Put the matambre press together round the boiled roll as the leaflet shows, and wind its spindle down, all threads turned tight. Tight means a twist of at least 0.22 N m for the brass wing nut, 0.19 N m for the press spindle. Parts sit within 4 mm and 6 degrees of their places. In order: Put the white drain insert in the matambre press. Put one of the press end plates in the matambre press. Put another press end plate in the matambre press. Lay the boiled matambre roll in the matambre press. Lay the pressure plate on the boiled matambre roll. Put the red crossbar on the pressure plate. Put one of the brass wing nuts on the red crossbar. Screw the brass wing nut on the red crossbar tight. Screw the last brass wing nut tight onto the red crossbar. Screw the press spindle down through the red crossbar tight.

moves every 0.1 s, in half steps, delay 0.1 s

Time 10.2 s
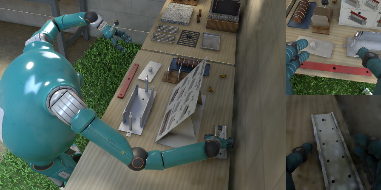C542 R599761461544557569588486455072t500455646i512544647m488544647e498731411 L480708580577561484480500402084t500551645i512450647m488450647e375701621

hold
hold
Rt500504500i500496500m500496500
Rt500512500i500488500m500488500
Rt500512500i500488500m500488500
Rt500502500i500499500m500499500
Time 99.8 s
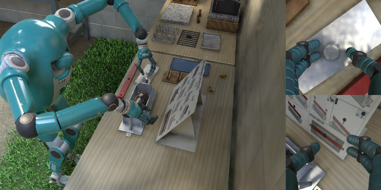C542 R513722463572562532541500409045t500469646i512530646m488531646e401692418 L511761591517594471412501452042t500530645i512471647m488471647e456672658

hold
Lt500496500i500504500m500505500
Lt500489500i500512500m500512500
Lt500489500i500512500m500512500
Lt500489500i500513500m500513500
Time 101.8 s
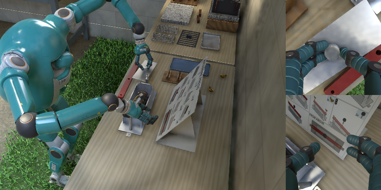C542 R513722463572561532541500409045t500469646i512530646m488531646e401692418 L505750589517594470412501452017t500518645i512484646m488482646e452667661

L438438450500496500500
L449444430500496500500i500510497
L462454415500496500500e537480458
L472462406499494502500e548480438
L481468400498494500500e554484427
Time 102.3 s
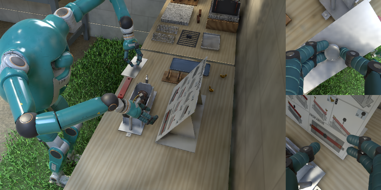C542 R513722463572562532541500409045t500469646i512530646m488531646e401692419 L490733571519594471415501448016t500517644i512484646m488482646e456660654

L487472400500496500500e554486418
L491476399500496500500e550488413
L493478397498496500500e545492408
L495476398498496499500e536488406
L494480409500496500500e528488413
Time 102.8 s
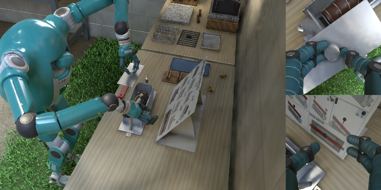C542 R513721463572561532541500409045t500469646i512530646m488531646e401692418 L487727543519594472417500444016t500517644i512485646m488482646e469657630

L494484427500496500500e519494429
L498486449e509492452
L498494474
hold
hold
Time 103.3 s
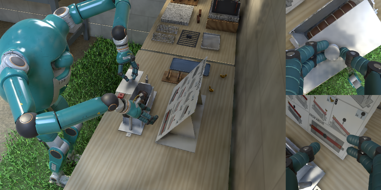C542 R513722463572561532541500409045t500469646i512530646m488531646e401692419 L486724528520594473418501442016t500517644i512485646m488482646e472655618

L500498502
hold
hold
L516510482500498500500
L535524460502498501500
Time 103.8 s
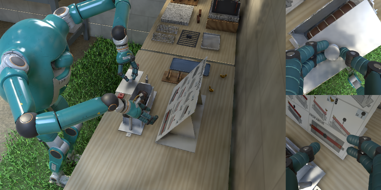C542 R513722463572561532541500409045t500469646i512530646m488531646e401692419 L487725527520594473419501442016t500517644i512485646m488482646e472656617

L546534447505498503500
L548534445504498501500
L539538457
L524540473502500500500
L512540489
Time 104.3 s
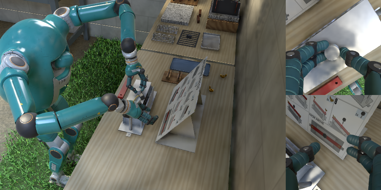C542 R513722463572562532541500409045t500469646i512530646m488531646e401692419 L497734515519595476419501441016t500517644i512485646m488482646e475663603

L503534497
L500532500
L500526500
L500516500
hold
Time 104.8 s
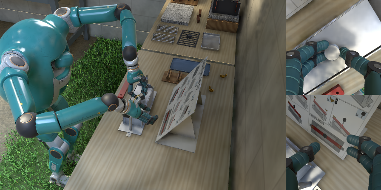C542 R513722463572562532541500409045t500469646i512530646m488531646e401692419 L498743515519595476419501441016t500517644i512485646m488482646e476668600

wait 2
L500498500t500493498i500504499m500507498
Lt500500499i500501500m500501500
L500498498t500501500i500499500m500498500
Lt500502500i500497500m500497500
Lt500503500i500496500m500496500
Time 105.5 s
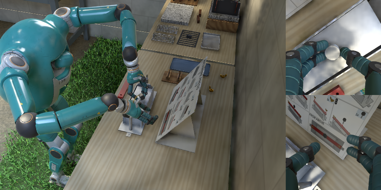C542 R513722463572562532541500409045t500469646i512530646m488531646e401692419 L498743514519595476419501441020t500519645i512483646m488481647e476669600

Lt500506500i500493500m500494500
Li500494500
Lt500504501i500495500m500497500
L500496502
L497478505
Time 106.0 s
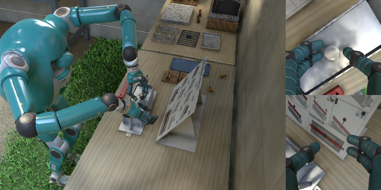C542 R513722463572562532541500409045t500469646i512530646m488531646e401692419 L498743514519595476419501441033t500526645i512476646m488475647e476669600

L494456508500496500500t500504500i500495500m500496500e495468512
L491448521499484502500t500505500i500494500m500495500e493462520
L486456536498470507500t500504500i500496500m500497500e492464533
L484474560497444511500t500503500i500497500m500497500
L481494579495422514500
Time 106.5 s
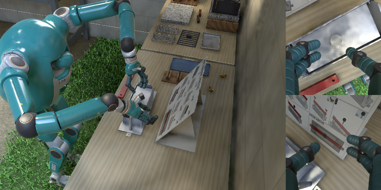C542 R513722463572561532541500409045t500469646i512530646m488531646e401692418 L495733523520596480436497423043t500531646i512470646m488470647e475660607

L481498589496412516500
L481500589496410516500
L481502587494410516500e485486555
L479504590494410516500e482486558
L479508590496410517500e482492558
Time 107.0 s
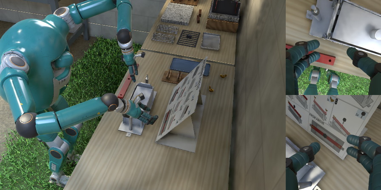C542 R513722463572561532541500409045t500469646i512530646m488531646e401692418 L490732545519598492507490401045t500532646i512469646m488469647e472657620

L481516589496410517500e480496559
L483526587496410516500
L484534582496410516500
L486556574496420516500
L488566561497432511500
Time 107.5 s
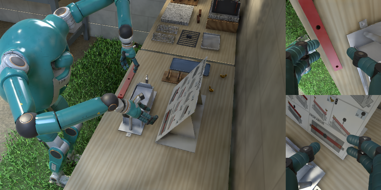C542 R513722463572561532541500409045t500469646i512530646m488531646e401692418 L485739569506600500580495441045t500532646i512469646m488469647e466657637

L491558546498448509500
L495540528500466506500
L498522515499482504500
L499508504
hold
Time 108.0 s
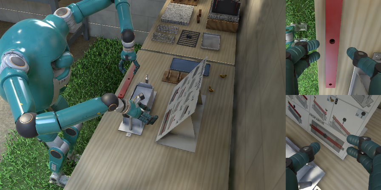C542 R513722463572562532541500409045t500469646i512530646m488531646e401692418 L483751578500600499596500473045t500532646i512469646m488469647e464663645

hold
L500520498502500500500
L500540498e511512487
L500546500e511514487
L500540500500500498500
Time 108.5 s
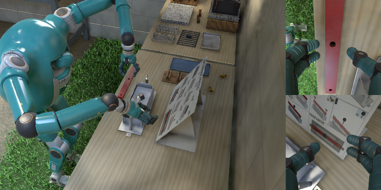C542 R513722463572562532541500409045t500469646i512530646m488531646e401692419 L483756578500600500596500473045t500532646i512469646m488469647e465665643

L500538500
L500532500
L500520500
hold
hold
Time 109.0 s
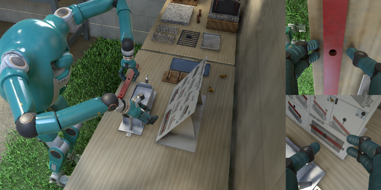C542 R513722463572561532541500409045t500469646i512530646m488531646e401692418 L483764578500600500596500473046t500532646i512469646m488469647e467669641

hold
Lt500492500i500508500m500509500
Lt500488500i500512500m500512500
Lt500498500i500501500m500502500
Lt500491497i500507498m500507498
Lt500485494i500512496m500512496
Lt500478492i500518495m500518495
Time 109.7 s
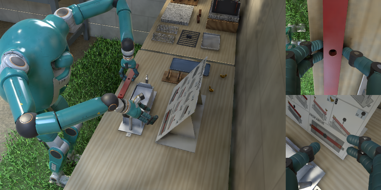C542 R513722463572562532541500409045t500469646i512530646m488531646e401692418 L483764578500600500596500473028t500522645i512477646m488477646e467669641

Lt500481493
Lm500516495
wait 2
L500480500
L500458498500498500500
L499440494500492500500
L496430491500484500500
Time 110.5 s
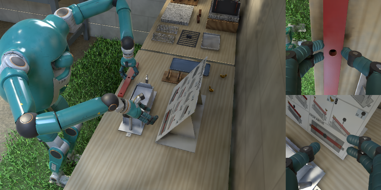C542 R513722463572562532541500409045t500469646i512530646m488531646e401692418 L483760578500600500596500473026t500521645i512478646m488478646e466667642

L494418483500474500500e489460499
L492412475498466500500e490454492
L489412464498456500500
L484418454498446500500
L484426446498442500500
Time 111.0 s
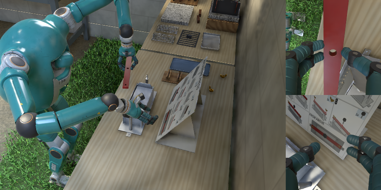C542 R513722463572562532541500409045t500469646i512530646m488531646e401692418 L481739572500600500600500500026t500521645i512478646m488478646e464657641

L483436442498440500500
L486454452500450500500
L490468468500466500500
L494482485500482500500
L499492494
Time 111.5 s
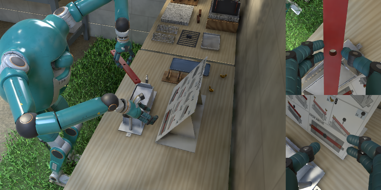C542 R513722463572562532541500409045t500469646i512530646m488531646e401692418 L477724559500600501589499546026t500521645i512478646m488478646e465649631

hold
L500498500
hold
B501502495
B502507487
